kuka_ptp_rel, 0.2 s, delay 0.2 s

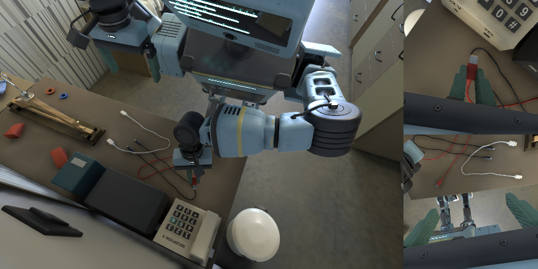R joints 22 141 53 104 -34 99 -130, 368 -226 350, 0 0 -100, 0 -100 0, 110. L joints 147 2 -106 96 -88 81 -69, 507 -35 69, 33 12 -94, 33 -94 0, 15. Torso joints 284. Base. Camera 675 51 669, -49 -16 -86, -30 95 -1

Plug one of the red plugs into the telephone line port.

L: PTP_REL {A1 -1.39, A2 2.36, A3 0.20, A4 0.34, A5 -1.99, A6 -3.10, A7 -9.19}
L: GRIP(0.0)
